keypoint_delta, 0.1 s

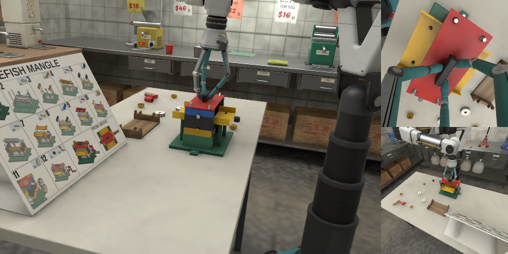R 68 257 1023, -4 100 5, -97 -6 26, 26, tips 0 -9 199, 21 13 200, -22 13 201. Base. Camera 413, 2 34 94, 100 -6 0

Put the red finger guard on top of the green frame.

R501504500485498504513500497t500512495i498491499m501491499 B500500500
